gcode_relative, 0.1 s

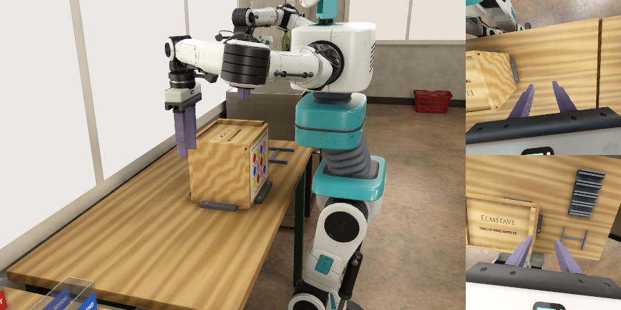R 367 -116 307, 0 0 -100, 5 -100 0, 60. L 363 348 252, 0 0 -100, -6 100 0, 49. Base. Camera -143 1309 614, 34 -88 -34, -93 -36 -3

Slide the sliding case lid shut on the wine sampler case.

M2
